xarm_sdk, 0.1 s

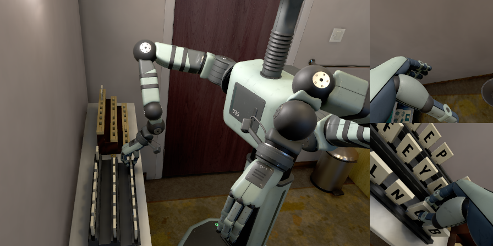R 433 -250 65, 0 -1 -100, 94 -34 0, 5, tips 12 29 105, 20 45 106, 6 47 106, -8 34 55. L 461 342 433, 0 0 -100, -96 -29 0, 81, tips 13 10 103, 18 -89 104, 3 -89 105, -11 -90 102. Base. Camera 767 573 862, -48 -68 -55, -85 52 10
right.set_servo_cartesian([433.0, -250.1, 65.0, -179.9, 0.5, 70.0])
right.set_gripper_position(48)
right.move_thumb(12.4, 28.9, 104.8)
right.move_index(20.2, 45.4, 106.1)
right.move_middle(5.7, 46.6, 105.8)
right.move_ring(-8.5, 33.8, 55.3)
left.set_servo_cartesian([461.4, 342.4, 433.0, 179.9, -0.1, -73.2])
left.set_gripper_position(850)
left.move_thumb(12.6, 10.3, 103.3)
left.move_index(17.7, -89.0, 104.3)
left.move_middle(3.4, -89.5, 105.3)
left.move_ring(-10.6, -90.1, 102.1)
base.move(0.0, 0.0, 0.0)

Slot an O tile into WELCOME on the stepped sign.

right.set_servo_cartesian([432.9, -254.3, 101.9, -179.9, 0.4, 70.0])
right.set_gripper_position(0)
right.move_thumb(13.9, 44.9, 99.8)
right.move_index(18.8, 37.5, 103.6)
right.move_middle(4.6, 42.1, 103.4)
right.move_ring(-8.5, 33.8, 53.3)
left.set_servo_cartesian([461.1, 342.4, 433.1, 179.9, -0.1, -73.2])
